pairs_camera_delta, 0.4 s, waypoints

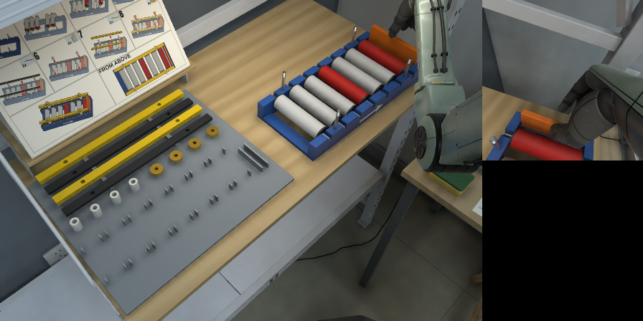R 403 -335 1175, -23 37 90, 79 -47 40, 13, tips 19 34 149, 20 79 150, 8 52 89, -13 48 79. Base. Camera 855, -1 -61 -80

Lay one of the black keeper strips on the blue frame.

position x=-51 y=+9 z=-35 rotation rx=+0.0 ry=-2.9 rz=-9.1 grip=-10 thumb thumb_x=+0 thumb_y=+6 thumb_z=+0 index index_x=+1 index_y=-9 index_z=+0 middle middle_x=+0 middle_y=+0 middle_z=-1 ring ring_x=+0 ring_y=+0 ring_z=+0 | base forward=+0 left=+0 turn_left=+0.0
